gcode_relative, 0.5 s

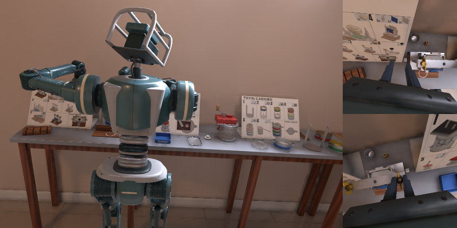R 497 118 211, 29 0 -96, 1 -100 0, 17. L 498 379 235, 34 -5 -94, -18 -98 -1, 30. Base. Camera -962 -107 690, 94 -5 -35, -2 -100 8

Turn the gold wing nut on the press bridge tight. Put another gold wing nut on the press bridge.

T1 G91 G1 X1.0 Y1.9 Z-7.0 A0.0 B0.0 C-0.2 S8.8
